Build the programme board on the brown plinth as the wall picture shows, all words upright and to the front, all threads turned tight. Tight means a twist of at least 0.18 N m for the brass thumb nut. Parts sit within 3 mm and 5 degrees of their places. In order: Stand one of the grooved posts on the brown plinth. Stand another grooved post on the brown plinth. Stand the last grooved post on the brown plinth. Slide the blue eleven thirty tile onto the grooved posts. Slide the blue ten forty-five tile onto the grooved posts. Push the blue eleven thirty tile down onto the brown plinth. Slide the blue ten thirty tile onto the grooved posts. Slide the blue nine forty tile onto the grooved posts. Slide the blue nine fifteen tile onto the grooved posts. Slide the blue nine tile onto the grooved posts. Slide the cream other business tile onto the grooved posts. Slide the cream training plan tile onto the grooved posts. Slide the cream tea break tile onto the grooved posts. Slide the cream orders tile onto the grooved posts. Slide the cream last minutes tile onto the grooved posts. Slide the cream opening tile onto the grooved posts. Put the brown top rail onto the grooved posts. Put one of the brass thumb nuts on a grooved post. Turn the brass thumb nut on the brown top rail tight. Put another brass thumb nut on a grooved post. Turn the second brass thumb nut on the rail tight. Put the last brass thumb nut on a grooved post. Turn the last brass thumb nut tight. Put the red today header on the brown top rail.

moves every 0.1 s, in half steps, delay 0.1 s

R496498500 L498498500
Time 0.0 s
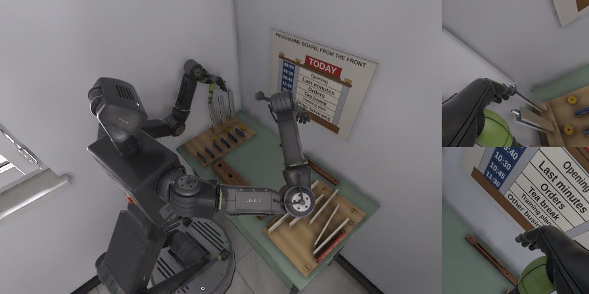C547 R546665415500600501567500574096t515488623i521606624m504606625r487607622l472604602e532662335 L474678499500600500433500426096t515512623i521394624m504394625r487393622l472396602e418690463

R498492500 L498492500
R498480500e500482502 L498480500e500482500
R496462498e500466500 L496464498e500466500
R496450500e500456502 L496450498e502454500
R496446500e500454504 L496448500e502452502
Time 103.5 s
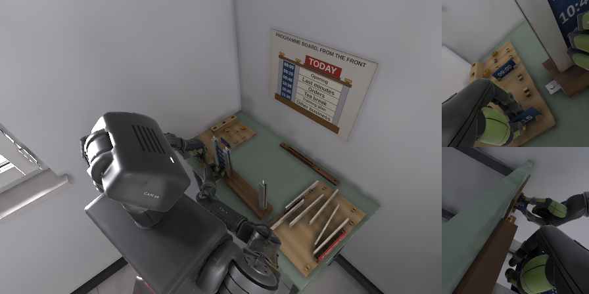C547 R473723417573524564434499575000t515537624i516556626m506544574r490540566l478539560e507695315 L445731443507600504420508441002t515462624i524446626m506445625r490460563l479461557e359653400

Ll500500498
Lr500500497l500500498
L500494498
L500480498r500500497l500499498
L500462498
L502434498
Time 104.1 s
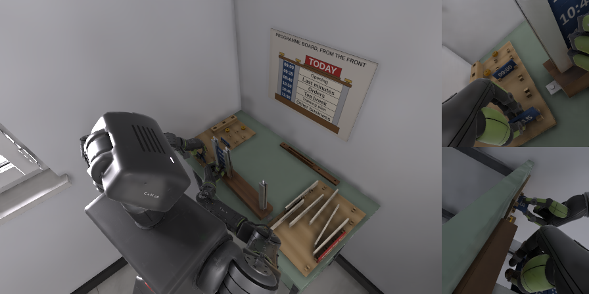C547 R473723418573524564434499575000t515537625i516556626m506544574r490540566l478539560e507695315 L445727443507600504420508441002t515462624i524446626m506445625r491460558l479460553e358650401

L510410501500500502500r499499498l500499498
L529392511495498509500
L548384515488500517500
Rt499500499 L567382511482500522500r500498499l500499499
L577386502482500522500e602534556
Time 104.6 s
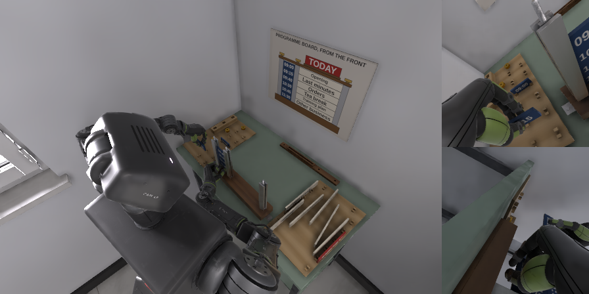C547 R473723417573524564434499575000t515537624i516556626m506544574r490540566l478539560e507695315 L454699446497600497420495440002t515462624i524446626m506445625r490459556l478459551e366650407

L577388484487500515500
L573392465495500509500
L562400440
R498496496 L552412420
L539436408
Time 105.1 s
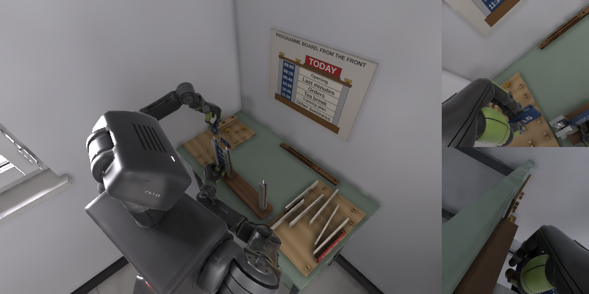C547 R473723417573524564434499575000t515537624i516556626m506544574r490540566l478539560e507695315 L473672435489599491421486440002t515462624i524446626m506445625r490458556l478458551e389650418

Rt500501501 L527462405
L513494424
L505520449
L501534474
L499534490
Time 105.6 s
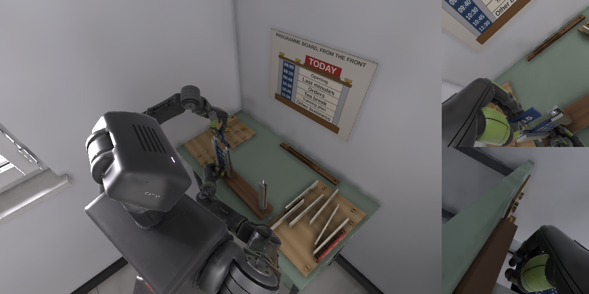C547 R473723417573524564434499575000t515538625i516556626m506544574r490540566l478539560e507695315 L476672418489599491421486440002t515462624i524446626m506445625r490458556l478458551e394652418

L500522496
hold
Rt499500499
hold
hold
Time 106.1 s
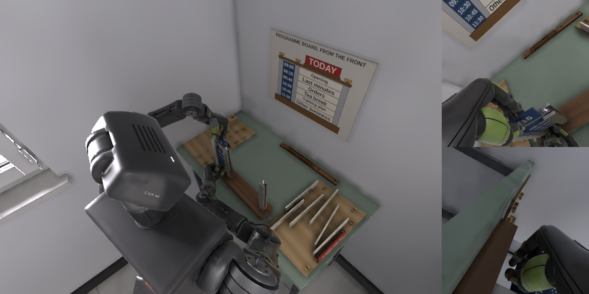C547 R473723417573524564434499575000t515538624i516556626m506544574r490540566l478539560e507695315 L476675418489599490421486441002t515462624i524446626m506445625r490458556l478458551e393653418

L502502498500498504500
L502506498503496508500
Rt499499500 L504508496505494508500
L504506496505494508500
L502506496503496506500
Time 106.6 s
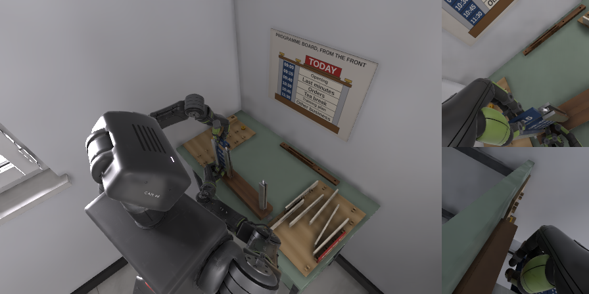C547 R473723417573524564434499575000t515537624i516556626m506544574r490540566l478539560e507695315 L477677418485599492424483438002t515462624i524446626m506445625r490458556l478458551e397654418

L502506498
L502504496500494500500
L504502496498492500500
Rt500501501 L504502496496494498500
L502502498496498496500
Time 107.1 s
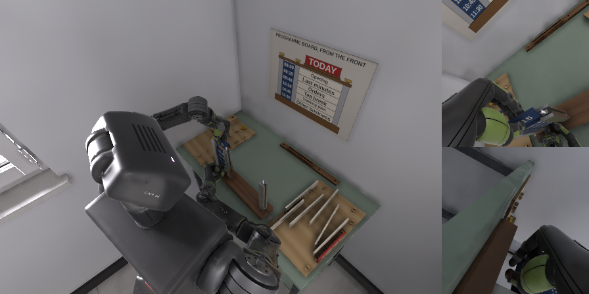C547 R473723417573524564434499575000t515537624i516556626m506544574r490540566l478539560e507695315 L477679417484598490427481434002t515462624i524446626m506445625r490458556l478458551e398655418

Rt500501500 L500500500497506494500
L498498500501510492500
L496500496507506487500
L493502495510502481500
Rt499500500 L491504493512500479500
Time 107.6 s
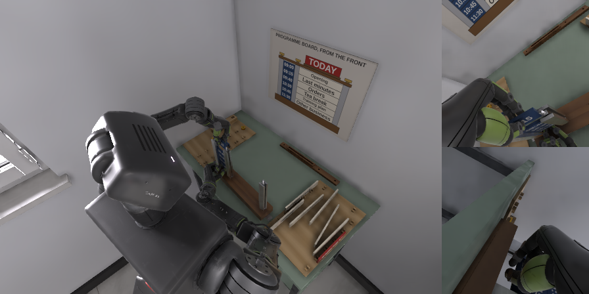C547 R473723417573524564434499575000t515538624i516556626m506544574r490540566l478539560e507695315 L477680417492599492423489437002t515462624i524446626m506445625r490458556l478458551e390656416

L491508493514500481500
L493516493511500487500
L497522494505500491500
L500522496
L500516498
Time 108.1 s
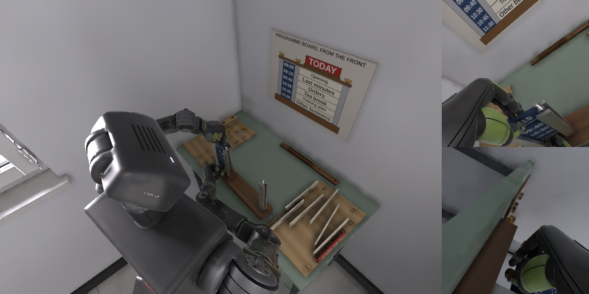C547 R473723417573524564434499575000t515538624i516556626m506544574r490540566l478539560e507695315 L476685417505600501423505437002t515462624i524446626m506445625r490458556l478458551e382658413

L500508498
hold
L500500498
hold
hold
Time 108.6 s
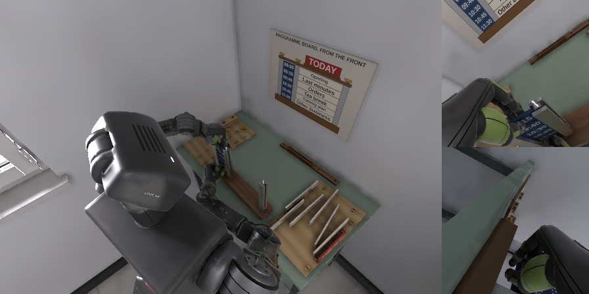C547 R473723417573524564434499575000t515538624i516556626m506544574r490540566l478539560e507695315 L476686417505600501423504437002t515462624i524446626m506445625r490458556l478458551e381658412

hold
Lt501494498i499504498m500502499
Lt500499500i500501500m500501500
Rt499499500 Lt500502500i500498500m500498500
Lt500504500i500496500m500496500
Lt500506500i501490500m500493500r500501502l500501501
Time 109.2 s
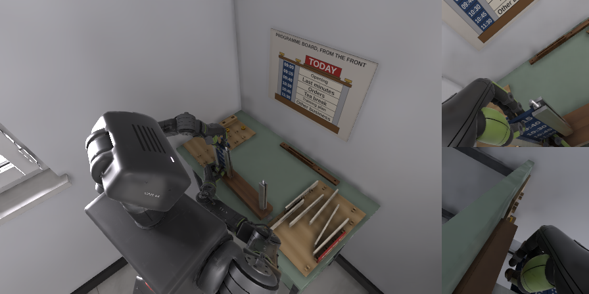C547 R473723417573524564434499575000t515537625i516556626m506544574r490540566l478539560e507695315 L476686417505600501423504437006t514464624i524444626m506442625r490458556l478458551e381658412

Li500493500m500495501r500503503l501502505
Lt501503500r500502506l500502504
Rt499500499 Li499500500l500500504
L502488496r500500503l500501504
L502472496r500500502l501501504
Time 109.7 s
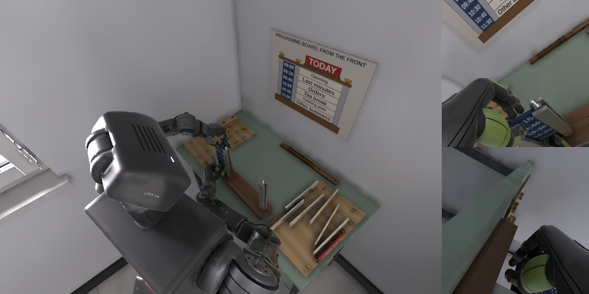C547 R473723417573524564434499575000t515537624i516556626m506544574r490540566l478539560e507695315 L476686417505600501423504437017t515469624i524437626m506437626r490460562l478460556e382658412

Rt499501500 L504460502r500500502
L513460513r500500502e519482514
L525474534498502504500t500497499i500503499m500502499r500500502
L536498561497504506500t500494499i500504499m500504499r500499499l500500498
R500502498 L539524587495506509500t500498499i500502499m500502499r500500501l500500501
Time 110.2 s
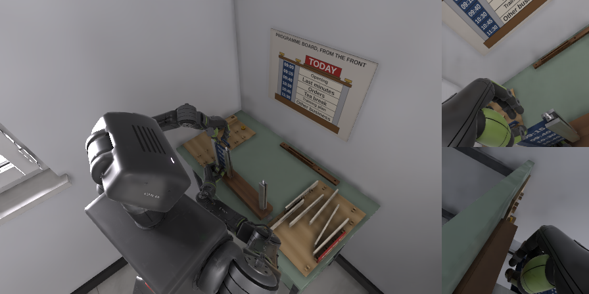C547 R473723417573524564434499575000t515538624i516556626m506544574r490540566l478539560e507695315 L481679425503600499422502438012t515466624i523440625m506439625r490460564l479461559e389655416

R500510498498500502500 L533546605495506509500t500496499i500502499m500502499r500499499l500500499
R500510498 L517562611497506506500t500502501i500499501m500499501r500500502l500500502
R500506498 L498574607
R495502494 L482584598
R493500493 L469592590
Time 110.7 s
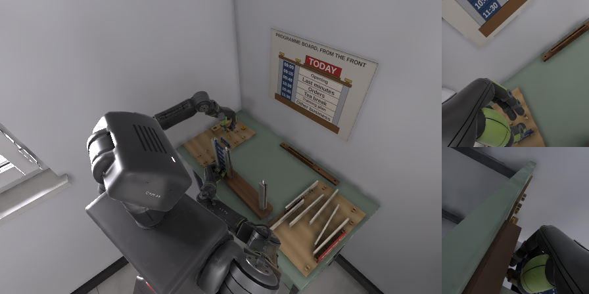C547 R473726418573525564434499575000t515538624i516556626m506544574r490540566l478539560e506695315 L484695451497600496419495441012t515466624i523440626m506439626r490460566l478461560e395659416

R493498493t499500501 L465596572
R495496494 L469598549
R495496494 L479586528
R495498492 L489562511
R493496491 L496534500
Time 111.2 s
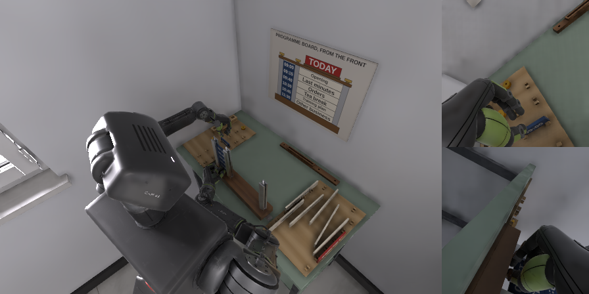C547 R471726416572525564434499575000t515538625i516556626m506544574r490540566l478539560e506696314 L477721467498600497419496441013t515467624i523440626m506439626r490460566l478461560e395666413

R489494489 L500514496
R487494487t500500499
R487494489
R491496493
hold
